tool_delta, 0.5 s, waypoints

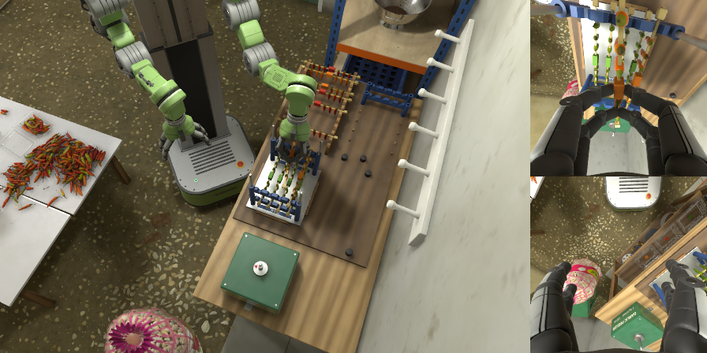R -268 1118 688, 0 100 0, 92 0 38, 126, tips 18 -74 147, 18 74 147, -18 74 147, -18 -74 147. L 77 1133 655, -7 95 -30, 97 0 -24, 9, tips 18 12 146, 18 -12 146, -18 -6 144, -18 5 144. Base. Camera 1373, -1 89 46, 100 1 0

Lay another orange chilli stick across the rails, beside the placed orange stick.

R501500500 L492505567505498515491t500488494i500518492m500513494r500488494 B500500500
